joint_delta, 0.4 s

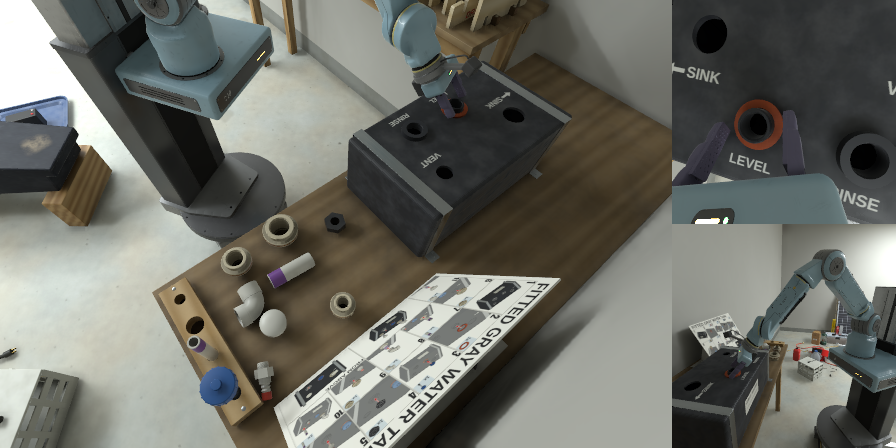R joints -11 47 -14 96 136 3 55, 730 6 190, 64 -8 -77, -11 -99 1, 66. Torso joints 527. Camera 732 -648 729, -20 47 -86, 93 37 -1

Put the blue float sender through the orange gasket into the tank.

R549450526540484488498503
